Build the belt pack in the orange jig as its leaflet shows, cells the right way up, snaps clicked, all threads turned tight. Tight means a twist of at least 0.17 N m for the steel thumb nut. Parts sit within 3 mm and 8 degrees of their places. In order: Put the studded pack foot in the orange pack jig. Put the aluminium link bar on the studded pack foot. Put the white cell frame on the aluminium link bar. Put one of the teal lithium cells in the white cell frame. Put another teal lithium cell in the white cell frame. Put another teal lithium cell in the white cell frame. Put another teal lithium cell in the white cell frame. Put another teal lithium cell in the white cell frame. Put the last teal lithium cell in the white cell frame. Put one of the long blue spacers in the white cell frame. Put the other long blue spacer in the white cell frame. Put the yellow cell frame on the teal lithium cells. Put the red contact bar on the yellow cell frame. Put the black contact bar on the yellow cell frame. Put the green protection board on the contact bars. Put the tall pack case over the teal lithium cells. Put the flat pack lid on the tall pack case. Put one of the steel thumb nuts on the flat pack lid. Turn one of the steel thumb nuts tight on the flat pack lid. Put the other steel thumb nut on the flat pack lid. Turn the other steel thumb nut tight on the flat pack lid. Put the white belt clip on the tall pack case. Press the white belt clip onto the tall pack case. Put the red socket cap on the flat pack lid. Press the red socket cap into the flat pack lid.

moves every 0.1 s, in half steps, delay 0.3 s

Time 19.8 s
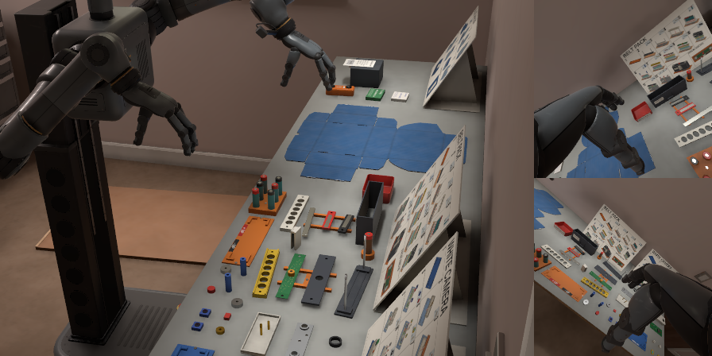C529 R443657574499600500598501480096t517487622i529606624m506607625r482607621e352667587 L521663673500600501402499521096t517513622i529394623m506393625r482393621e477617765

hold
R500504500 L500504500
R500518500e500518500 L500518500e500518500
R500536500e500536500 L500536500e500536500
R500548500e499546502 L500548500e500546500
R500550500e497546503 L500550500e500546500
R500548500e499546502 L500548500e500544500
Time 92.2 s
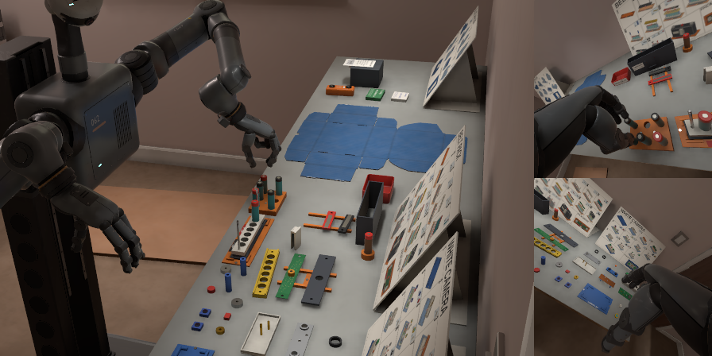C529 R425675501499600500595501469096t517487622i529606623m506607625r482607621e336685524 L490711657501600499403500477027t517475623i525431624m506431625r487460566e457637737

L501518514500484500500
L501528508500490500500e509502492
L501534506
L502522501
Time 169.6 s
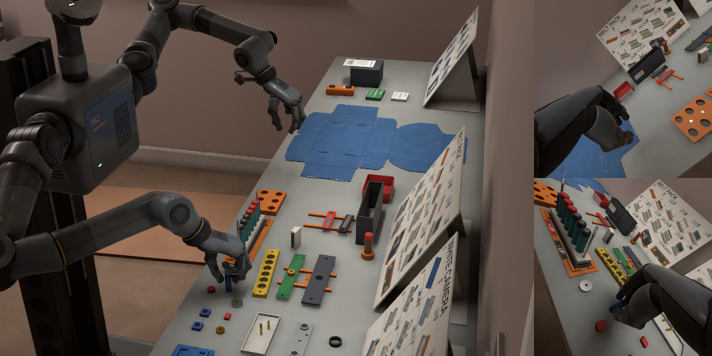C529 R472732559500600501597500524014t517531623i525561625m506561624r487540567e366690517 L507700686500600500407500536020t517472624i525435625m506435625r487460567e421636755

Rm500495500
Rt500502500i500497499m500499500
Rt501508498i499494499m500499499r500500499
Rt501512497i499493499m500498498r500500497
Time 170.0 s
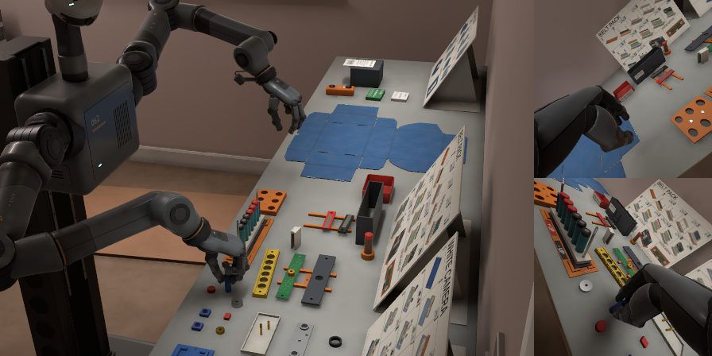C529 R472732559500600501597500524008t517532624i524557625m506556625r487540567e366690517 L507700686500600500407500536020t517472624i525435625m506435625r487460567e421636755

R500498500t501507498i500495499m500499499
R500482500t501507498m500498499r500500497
R500466503t501508498i499494498r500500497
R501454506500502500500t501509498m500497499r500500497
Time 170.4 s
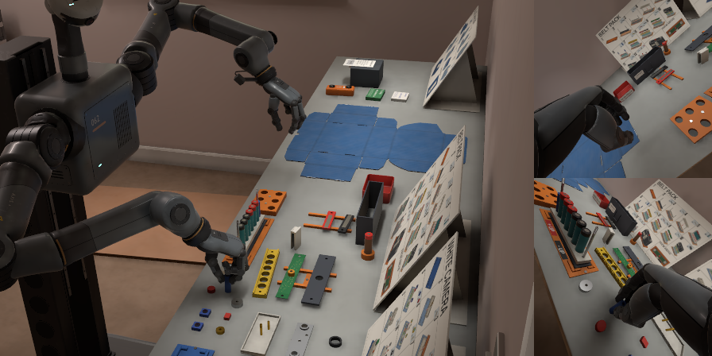C529 R472732559500600501597500524005t517534623i524556625m506554624r487540565e366690517 L507700686500600500407500536020t517472624i525435625m506435625r487460567e421636755

R500452513502506501500i499492497m500496498r500500497
R504452527502512501500r500500497
R507456542500520500500t501510497
R509450559500528500500r500501498
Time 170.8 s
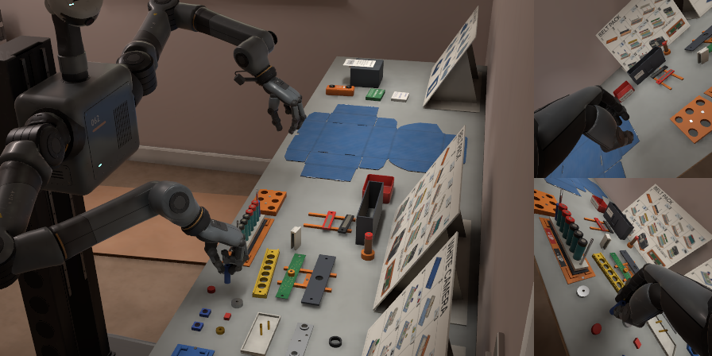C529 R472724560500600501597500523005t517534623i524556625m506554624r487540561e367688516 L507700686500600500407500536020t517472624i525435625m506435625r487460567e421636755

R511442571500532500500t501512496
R512438574500534500500t501513496i499491497m500496498r500501499
R512440574500534500500r500501499
R511446566499532502500r500501499
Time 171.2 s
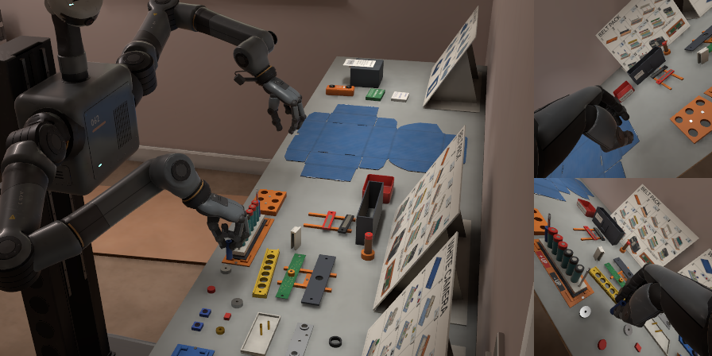C529 R473714570500600501600500506004t517534623i524555625m506554624r487541558e375689516 L507700686500600500407500536020t517472624i525435625m506435625r487460567e422636755

R508456556499528502500r500501499
R507476542500520500500
R503496528500512500500
R501514514500508500500
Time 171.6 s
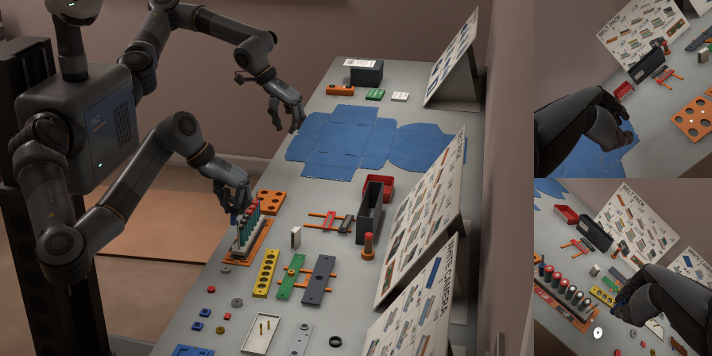C529 R476702585500600500598500482004t516534623i524555625m506554624r487542557e398691521 L507700686500600500407500536020t517472624i525435625m506435625r487460567e421636755

R501524506
R500520503
hold
hold
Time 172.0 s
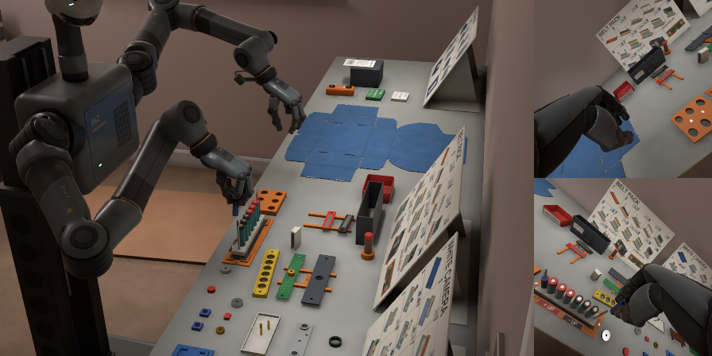C529 R476702590500600500596500473004t516534623i524555625m506554624r486542557e408691526 L507700686500600500407500536020t517472624i525435625m506435625r487460567e421636755

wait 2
R500502500503500497500
R500504500506500492500
R498504499508500491500
R498504499506500492500
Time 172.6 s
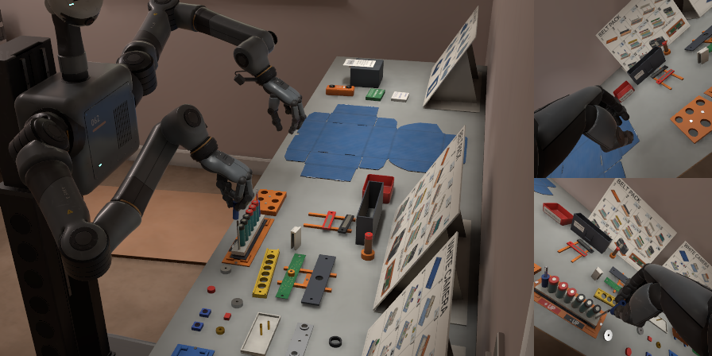C529 R476704591500600500596500473004t516534623i524555625m506554624r486542557e407692526 L507700686500600500407500536020t517472624i525435625m506435625r487460567e421636755

R500508500505500494500
R500512500i499490496m500497499
R499514502
R500514500
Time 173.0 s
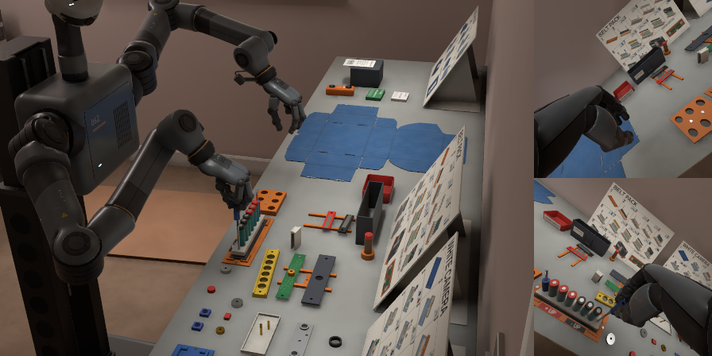C529 R477704591505600505596496473004t516534623i524555625m506554624r486542557e403693525 L507700686500600500407500536020t517472624i525435625m506435625r487460567e421636755

hold
R500504500
hold
hold
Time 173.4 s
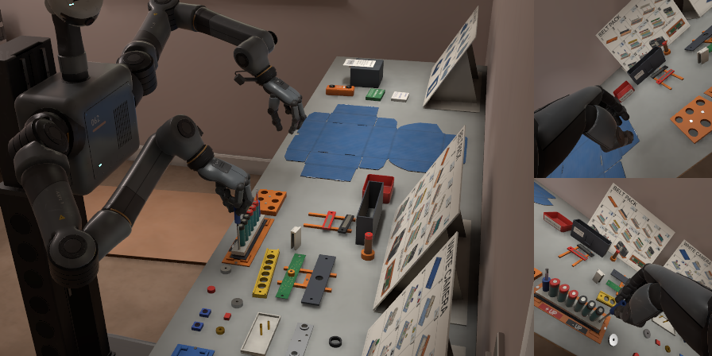C529 R477707591507600506596495473004t516534623i524555625m506554624r486542557e401695525 L507700686500600500407500536020t517472624i525435625m506435625r487460567e421636755

hold
R500516500
R498534499
R498546499
R500548500
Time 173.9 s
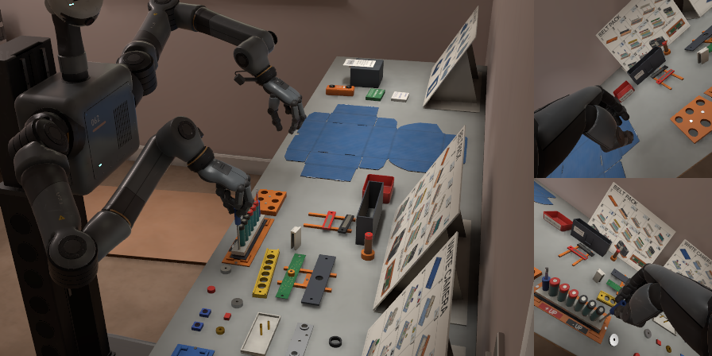C529 R477708591507600506596495473004t516534623i524555625m506554624r486542557e401695525 L507700686500600500407500536020t517472624i525435625m506435625r487460567e421636755

R500552500
R498550499e478508495
R498542499
R500530500
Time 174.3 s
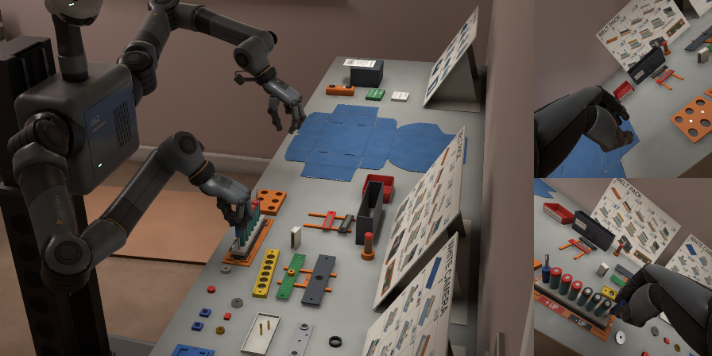C529 R477716591507600506596495473004t516534623i524555625m506554624r486542557e397698525 L507700686500600500407500536020t517472624i525435625m506435625r487460567e421636755

R500516500
hold
hold
hold
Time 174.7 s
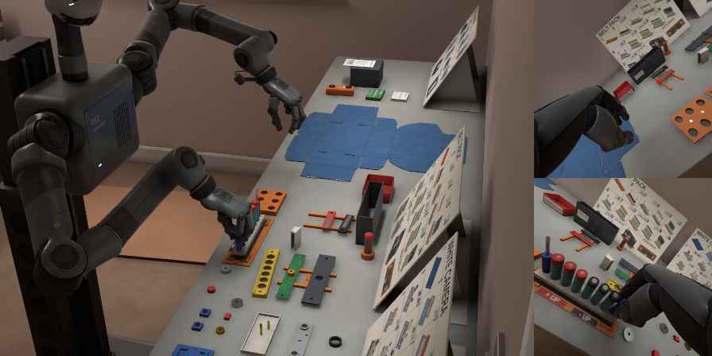C529 R477726591507600506596495473004t516534623i524555625m506554624r486542557e394700525 L507700686500600500407500536020t517472624i525435625m506435625r487460567e421636755

hold
Rt501506498i500495498m500498499
R500500500t500501500i500499500m500499500
Rt500499500i500501500m500501500
Rt500499500i500501500m500502500
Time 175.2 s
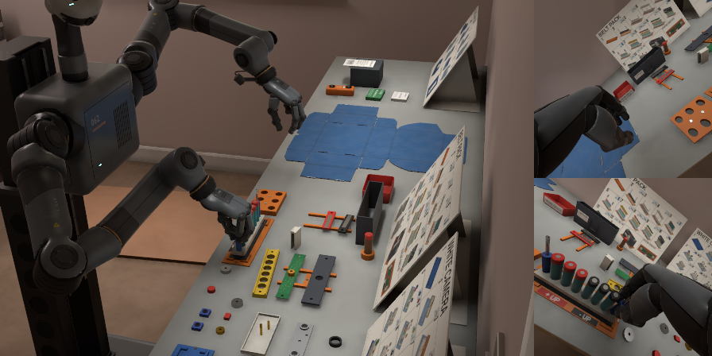C529 R476726591507600506596495473004t516534623i524555625m506554624r486542557e394700525 L507700686500600500407500536020t517472624i525435625m506435625r487460567e421636755

Rt500498500i500502500m500503500
R500496500t500498500i500503500m500504500
R500480500t500494500i501510499m500509500r500499504
R500458500t501499500i500504499m500504500r500498506
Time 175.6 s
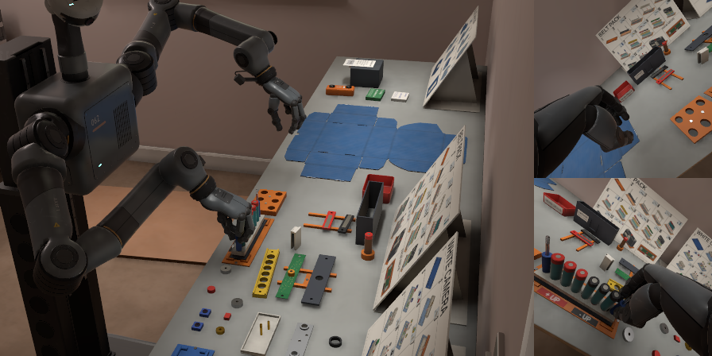C529 R476726591507600506596495473008t516532624i524557625m506556624r486542557e394700525 L507700686500600500407500536020t517472624i525435625m506435625r487460567e421636755

R500442500t501495500i501507500m500507500r500498506
R501438498t501491500i501509500m500510500r500499505
R509448492500498500500t500488500i501512500m500513500r500500504
R517464483499496502500t500492500r500500503
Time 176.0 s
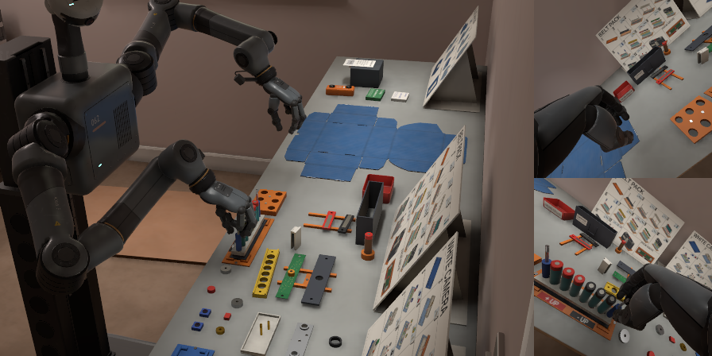C529 R476720591507600506596495473018t516528624i525563624m506563624r487541561e395699525 L507700686500600500407500536020t517472624i525435625m506435625r487460567e421636755

R532480467496494505500
R545492454495494506500r500500501
R553502448495492506500e505476488
R552512449495492506500
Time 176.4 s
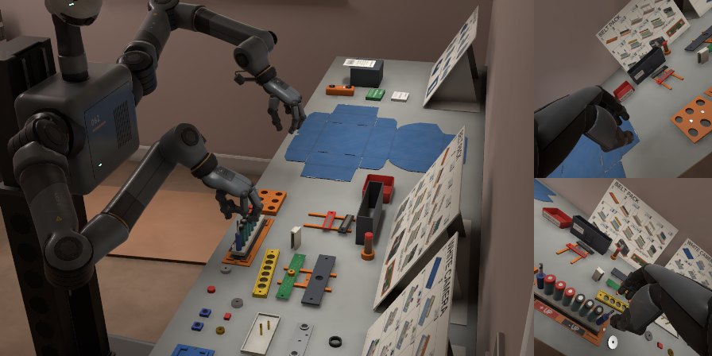C529 R479710588506600505597496475041t517518624i526575625m506575624r487540566e399695524 L507700686500600500407500536020t517472624i525435625m506435625r487460567e421636755

R543526457495492503500
R531542469496494502500
R518562481
R509572492
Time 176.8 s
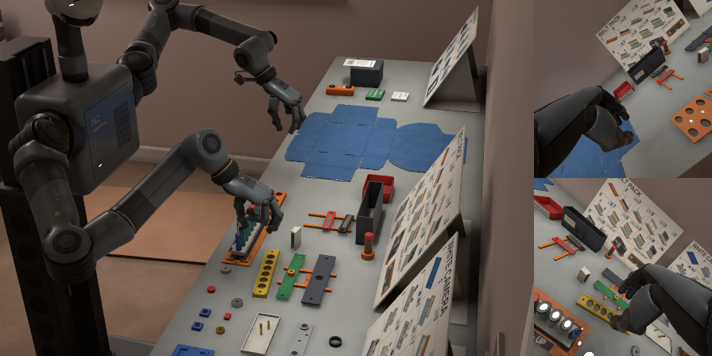C529 R490711577501600502598500481042t517517624i526576625m506576624r487540566e400691522 L507700686500600500407500536020t517472624i525435625m506435625r487460567e421636755

R503566497500500500500
R500548500
R500526500
hold
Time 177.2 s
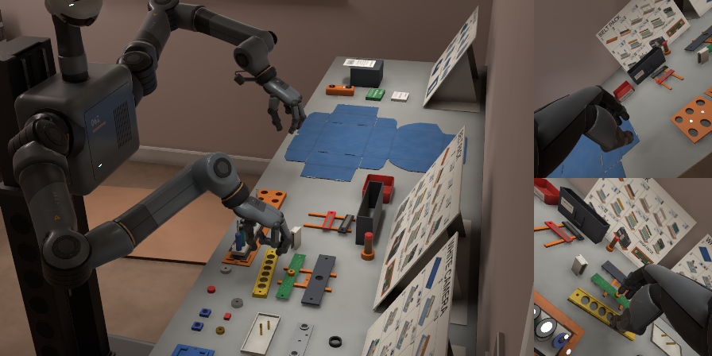C529 R493725574500600501598500483042t517517624i526576625m506576624r487540566e398694523 L507700686500600500407500536020t517472624i525435625m506435625r487460567e421636755

hold
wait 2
R499512502
R499524502
R497532500
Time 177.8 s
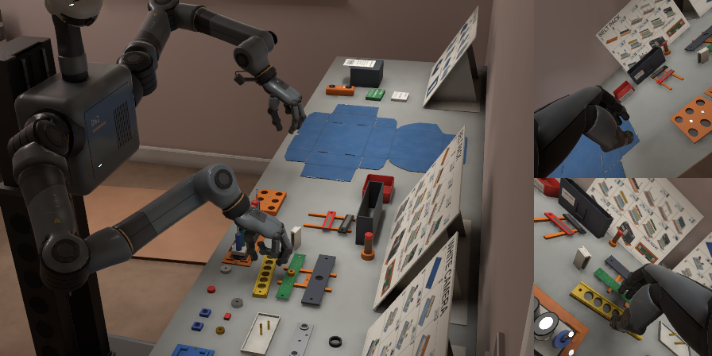C529 R493729574500600501598500483042t517517624i526576625m506576624r487540566e397696524 L507700686500600500407500536020t517472624i525435625m506435625r487460567e421636755

R498534499
R500530500
R500522500
R500512500
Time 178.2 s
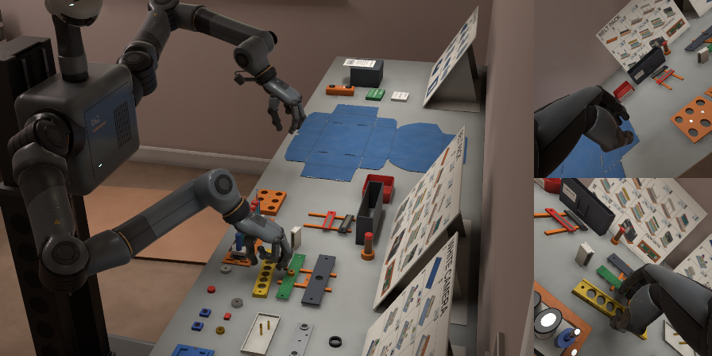C529 R493734574500600501598500483042t517517624i526576625m506576624r487540566e396698524 L507700686500600500407500536020t517472624i525435625m506435625r487460567e421636755

hold
Rt500504500i500498500m500498500
Rt500506500i500495500m500495500
hold
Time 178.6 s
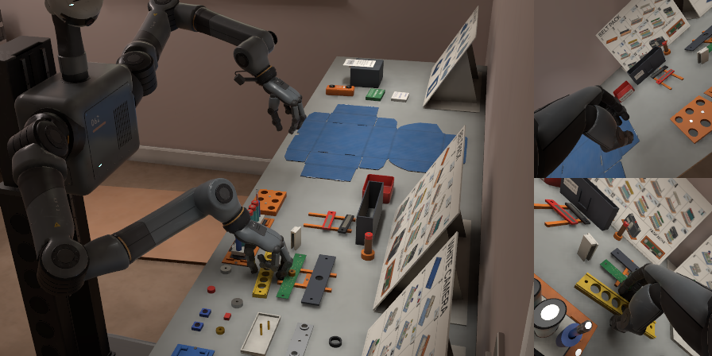C529 R493738574500600501598500483042t517517624i526576625m506576624r487540566e395700525 L507700686500600500407500536020t517472624i525435625m506435625r487460567e421636755

Rt500505500i500495500m500495500
Rt500505500i500495500m500495500
Rt500505500i500495500m500495500
Rt500505500i500495500m500495500
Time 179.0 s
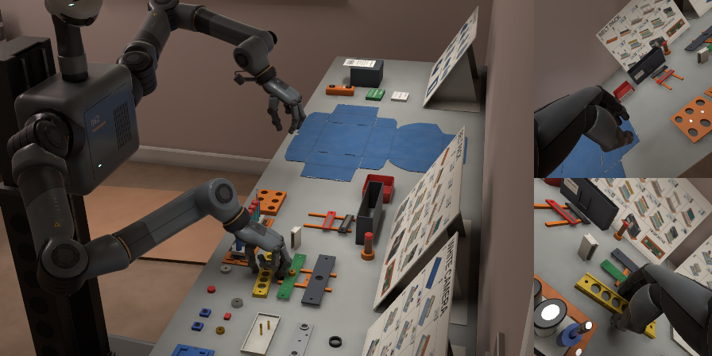C529 R493738574500600501598501483035t517520624i526572625m506572624r487540566e395700525 L507700686500600500407500536020t517472624i525435625m506435625r487460567e421636755

Rt501506499i500498500m500499500
Rt502516496i500494498m500495498r500500498
Rt503526492i499490497m500491496r500500497
R498500499t503527491i499488496m500488495
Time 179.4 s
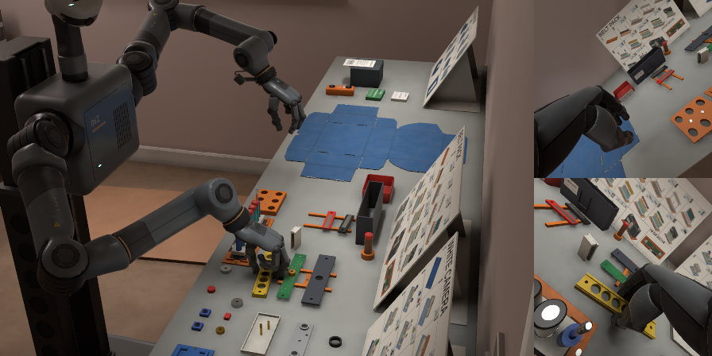C529 R493738574500600501598501483029t516522624i525567625m506567625r487540566e395700525 L507700686500600500407500536020t517472624i525435625m506435625r487460567e421636755

R500484500t502527492i499486496m500487495r500500497e502486494
R500460500t502526492r500500497 Le502504501
R500436500
R499422504r500500497
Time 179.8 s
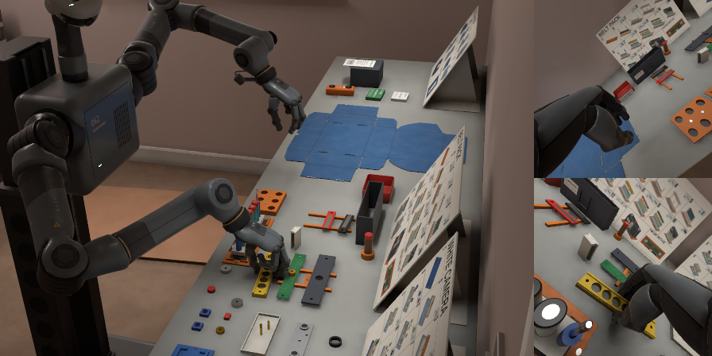C529 R493738574499600501598501483026t517525623i525568625m506568624r487540564e395700525 L507700686500600500407500536020t517472624i525435625m506435625r487460567e421636755

R494424516
R490434531500502500500
R485448553500504500500r500501498
R479456570500506500500
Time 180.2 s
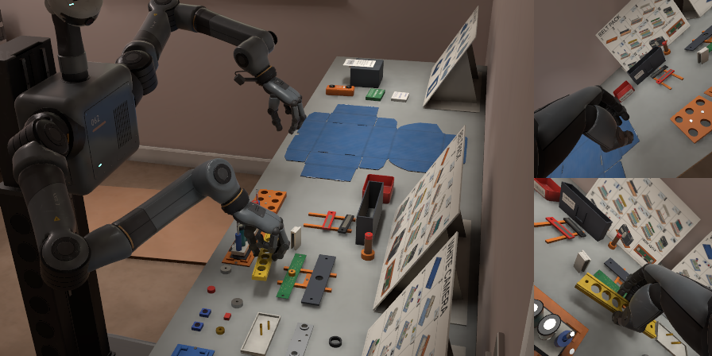C529 R493724575500600501598500483026t516525623i525567625m506568624r487540560e397695523 L507700686500600500407500536020t517472624i525435625m506435625r487460567e422637755

R474458585499506502500
R474458592499508502500t504526492r500501499
R473460589500508500500e566494546
R475466578500506500500
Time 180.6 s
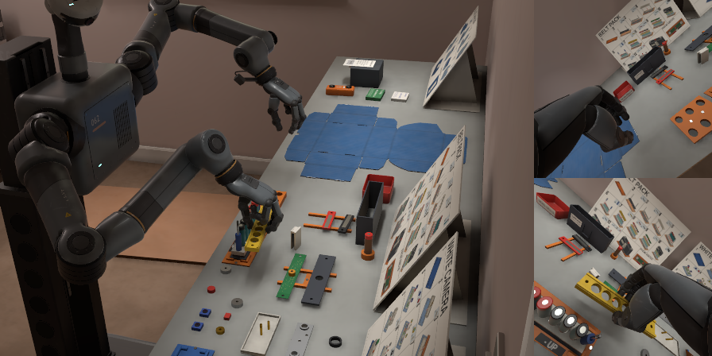C529 R489713587500600501598500479026t516525623i525567625m506568624r487541558e405694526 L507700686500600500407500536020t517472624i525435625m506435625r487460567e422637755

R480484559500504500500
R488502540
R492518522
R497526510
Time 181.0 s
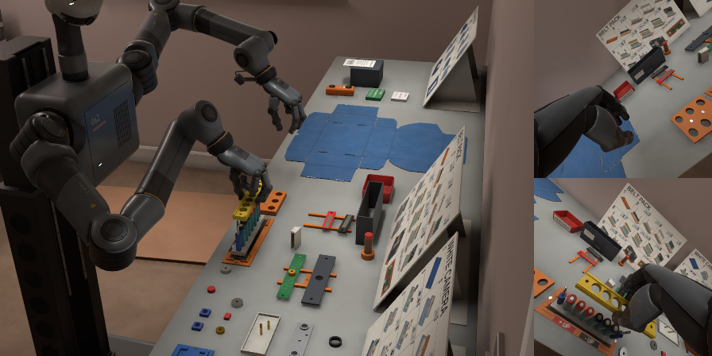C529 R484706605500600500597500474026t516525623i525567625m506567624r487542557e418693536 L507700686500600500407500536020t517472624i525435625m506435625r487460567e422636755

R497520503
R500508500
hold
R500500500
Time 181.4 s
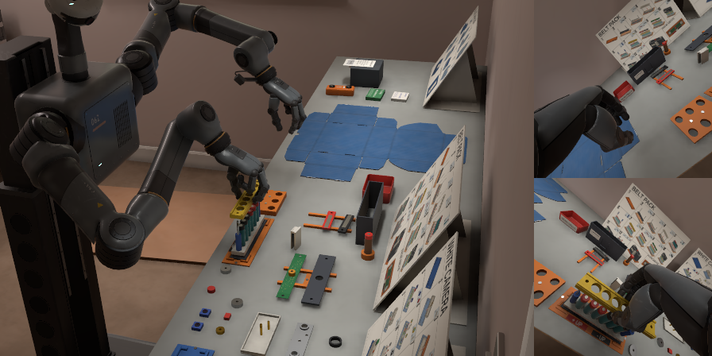C529 R482710609500600500597500474026t516525623i525567625m506567624r487542557e421695539 L507700686500600500407500536020t517472624i525435625m506435625r487460567e422636755

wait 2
R499506502
R497514503501500498500
R497518503
R499518502
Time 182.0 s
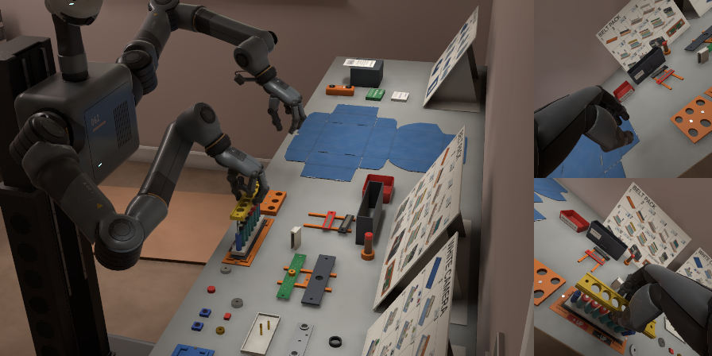C529 R482710609500600500597500474026t516525623i525567625m506567624r487542557e420695539 L507700686500600500407500536020t517472624i525435625m506435625r487460567e422636755

R500526500
R500532500
R501526498
R500518500
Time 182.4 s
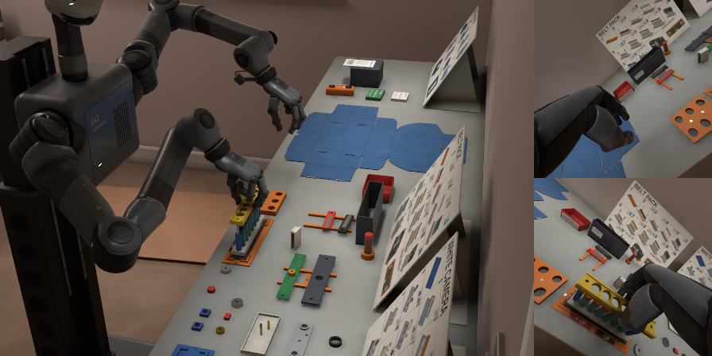C529 R482714610501600501597499474026t516525623i525567625m506567624r487542557e419696539 L507700686500600500407500536020t517472624i525435625m506435625r487460567e422636755

R498518499
R498518499
R500510500
hold
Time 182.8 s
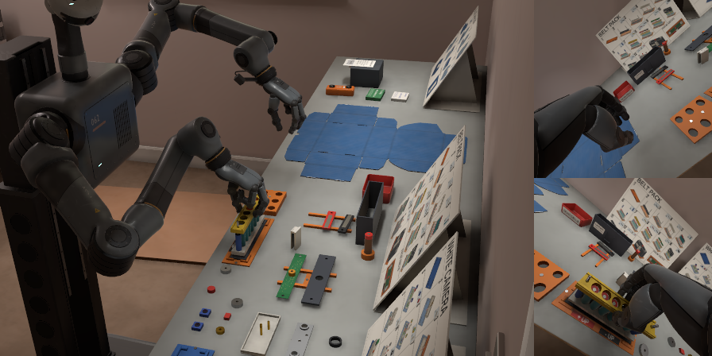C529 R482719610501600501597500474026t517525624i525567625m506567624r487542557e417698539 L507700686500600500407500536020t517472624i525435625m506435625r487460567e422636755

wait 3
Rt501513497i499493498m500493498
R500500500t500501500i500499500m500499500
Rt500499500i500501500m500501500
Rt500499500i500502500m500502500
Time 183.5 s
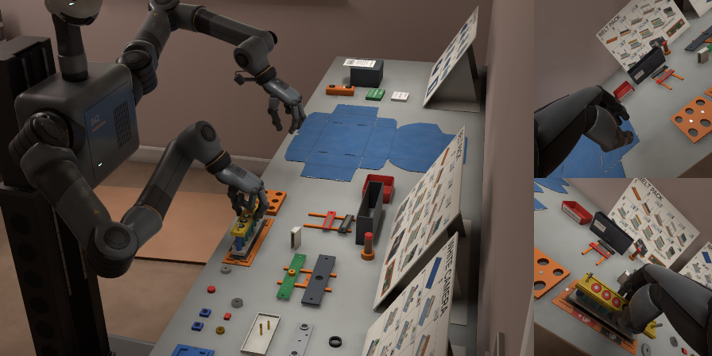C529 R482721610501600501597500474026t517525624i525567625m506567624r487542557e416699538 L507700686500600500407500536020t517472624i525435625m506435625r487460567e422636755

R500500500t500499500i500502500m500502500
Rt500498500i500503500m500503500
Rt500494500i501507500m500507500r500499503
R500496500t500495500i501506500m500506500r500499505e505492497
R500480500r500499505
R500462500t500499500i500501500r500499506
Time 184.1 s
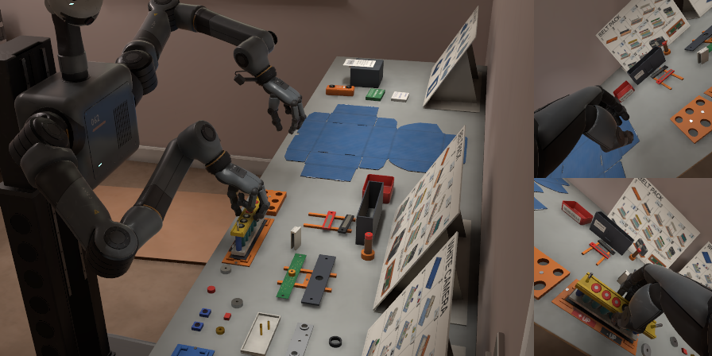C529 R482721610501600501597500474032t516522624i526570625m506570625r487542557e416699538 L507700686500600500407500536020t517472624i525435625m506435625r487460567e422636755

R500452500
R498456499t501501500r500500503
Rr500500502
R500500500
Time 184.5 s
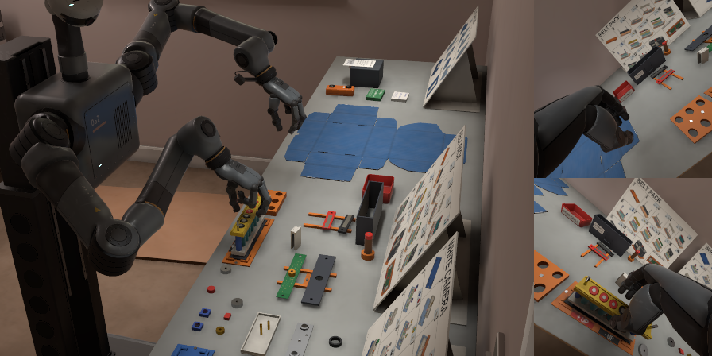C529 R482718610501600501597500474043t516517624i526576625m506576625r487541562e418697538 L507700686500600500407500536020t517472624i525435625m506435625r487460567e421637755

R500508500
hold
hold
hold
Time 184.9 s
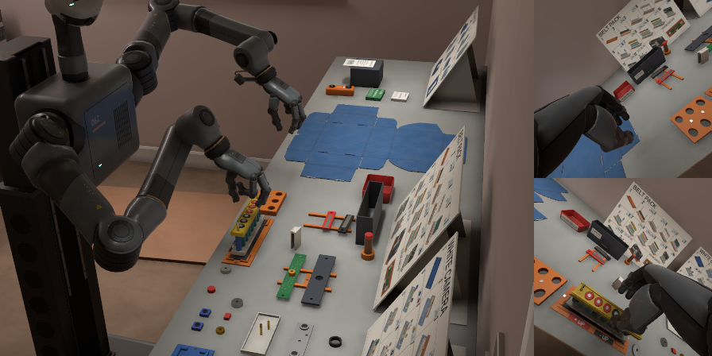C529 R482712610501600501597500474042t517518624i526576625m506576625r487540567e420696539 L507700686500600500407500536020t517472624i525435625m506435625r487460567e421637755

Rt500499500i500501500m500499500
R500500500t500493501i501509502m500490495
Rt500482501i502519502m500477480
Rt500474499i502523500m500471462
Rt500477497i502519497m500479458
Rt500486497m500491475
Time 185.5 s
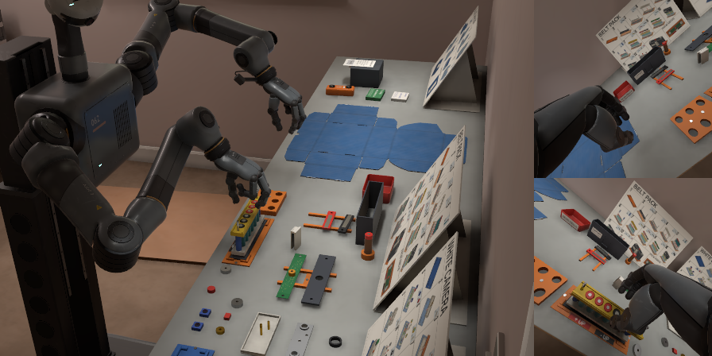C529 R482713610501600501597500474044t517516624i526579625m506573624r487540567e420696539 L507700686500600500407500536020t517472624i525435625m506435625r487460567e421637755

hold
Rm500500496
Rm500500496
R510500503500502500500t500505501i499490501
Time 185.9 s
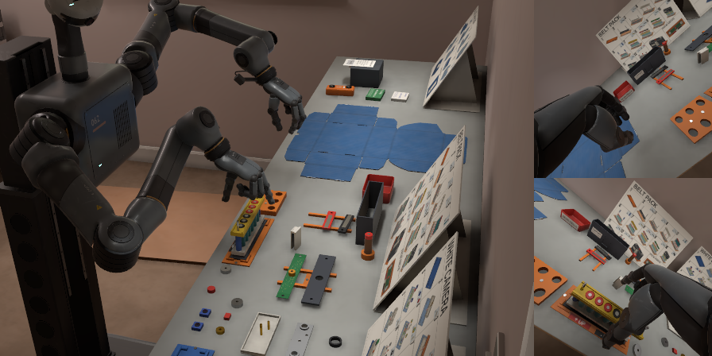C529 R482713610501600501597500474068t517489623i529604624m506544579r487540567e420696539 L507700686500600500407500536020t517472624i525435625m506435625r487460567e421637755

R526500509500504500500t500511502i498485502
R545500514500504500500i499486498
R560500521500506500500t500511500i499489493
R569500523500506500500t500511494i499489486
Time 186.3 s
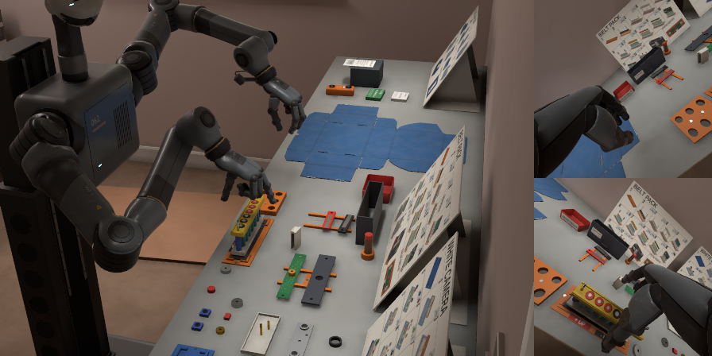C529 R483713610501600501596500473068t517488622i529603624m506544575r487540567e420696539 L507700686500600500407500536020t517472624i525435625m506435625r487460567e421637755

R572498523500506500500t500511490i499489486
R572498523500506500500t500512485i499490491e539474540
R569500523500506500500t500510489i499490497
R572500523501506498500t500510493i499495499
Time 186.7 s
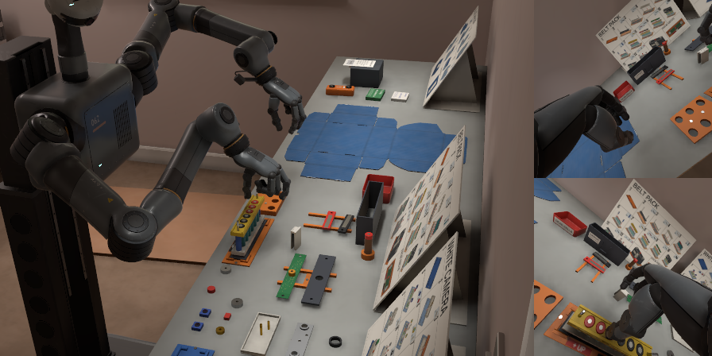C529 R493713613500600500595500470047t517501624i527585620m506544575r487540567e427694546 L507700686500600500407500536020t517472624i525435625m506435625r487460567e421637755

R572500523501508498500t500510498i499495500
R569504523498508499500t500501499i500496499
R569510523498506499500t500503499i499492498m500500498r500500498
R563522521501506498500t500501500i500499500m500501500r500500499
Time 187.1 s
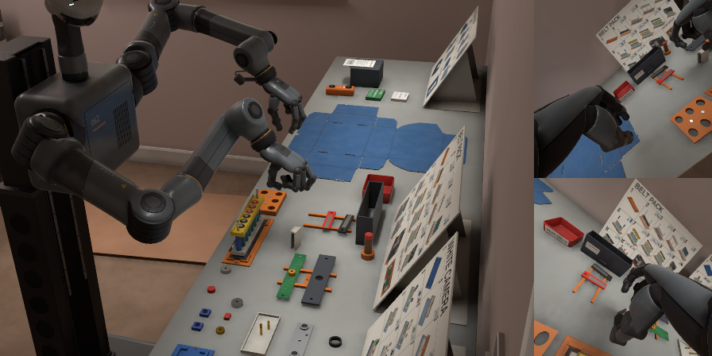C529 R510713619499600500594501465023t517517608i526571609m506544575r487540567e435689556 L507700686500600500407500536020t517472624i525435625m506435625r487460567e422637755

R556536517501504498500t500503500m500500501r500500501
R544550513501504498500t500501500i500501501m500500501r500500501
R531562510t501505498i500494498m500500498r500500498
R516564506t500501500i500501500m500500499r500501500
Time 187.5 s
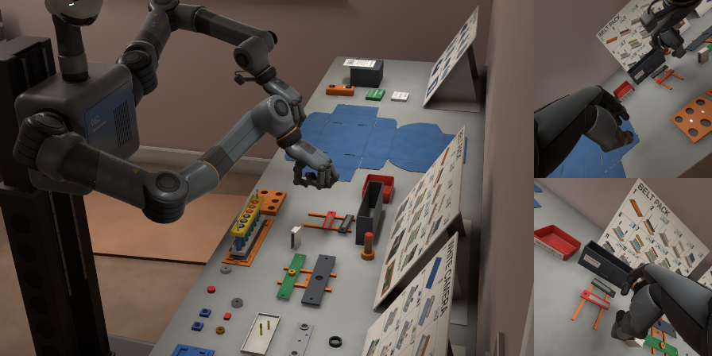C529 R525715623499600500592501460015t517522607i526565608m506544574r487540566e441684567 L507700686500600500407500536020t517472624i525435625m506435625r487460567e422637755

R507554501m500500501r500500501e496514507
R503534500e499506502
Rm500500501
hold
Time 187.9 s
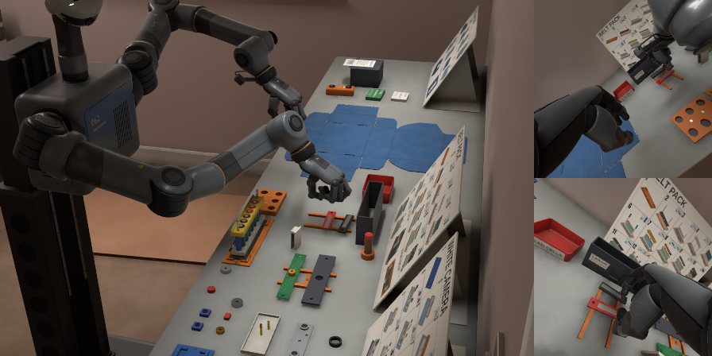C529 R532727626499600500591501459011t518526607i526564607m506544574r487540565e442686575 L507700686500600500407500536020t517472624i525435625m506435625r487460567e422637755

hold
hold
hold
R500520500498502499500
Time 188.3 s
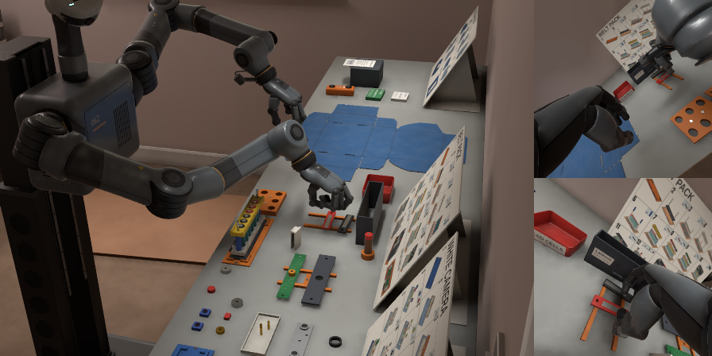C529 R533731626500600500591500459015t517525607i526568609m506544575r487540567e442687575 L507700686500600500407500536020t517472624i525435625m506435625r487460567e422637755

R499538502
R499544502
R500536500
R499520502
hold
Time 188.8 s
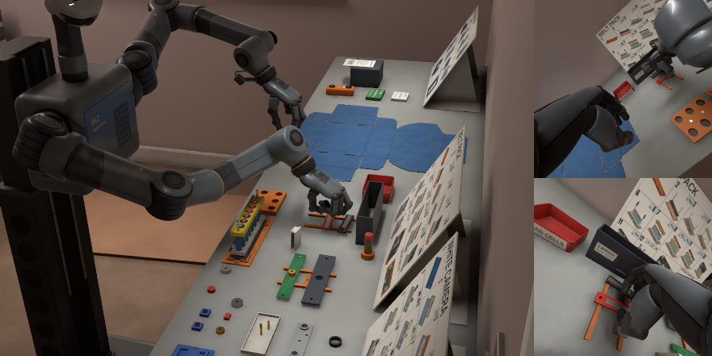C529 R532736626500600500591500458015t517525607i526568609m506544575r487540567e441689576 L507700686500600500407500536020t517472624i525435625m506435625r487460567e422637755

R500500500
Rt500503500i500498500
Rt500505500i500496500
Ri500496500
Ri500496500
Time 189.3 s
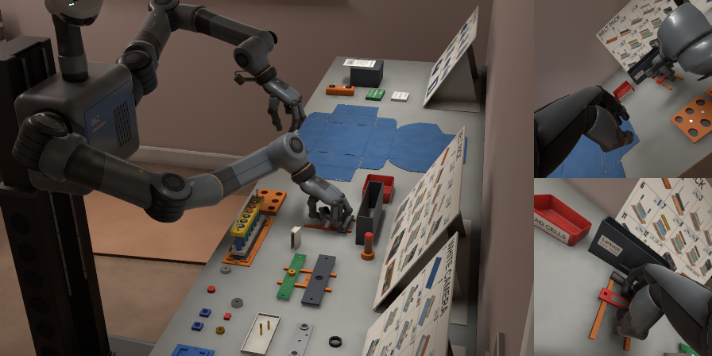C529 R532740626500600500591500458015t517525607i526568609m506544575r487540567e440691577 L507700686500600500407500536020t517472624i525435625m506435625r487460567e422637755

Ri500496500
Rt500501500i500496500
Rt500502500i500496500
Rt500499500i500499500
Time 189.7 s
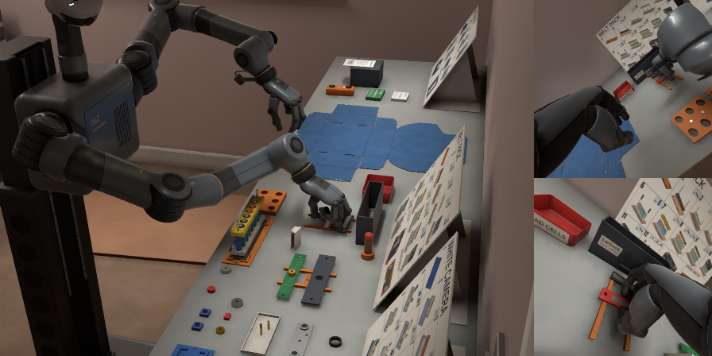C529 R533740626500600500591500458008t517529608i525564609m506544575r487540567e440691577 L507700686500600500407500536020t517472624i525435625m506435625r487460567e422637755

Rt500502498i500497498m500500498r500500498
Rm500500497r500500497
R498500499t501504499i500496499m500500497
R498490499t501505499i500496499m500500497r500500497
